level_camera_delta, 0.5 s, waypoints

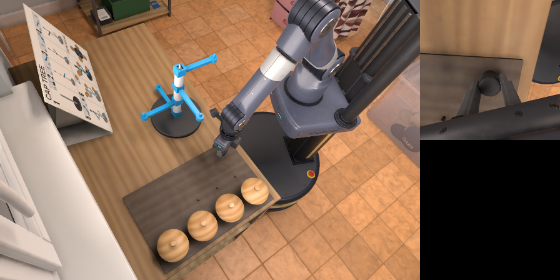R 180 969 506, 1 100 0, 57 -1 82, 34. Base. Camera 1005, 12 87 48, 99 -13 0

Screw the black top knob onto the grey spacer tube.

R444314549499468500488 B500500500
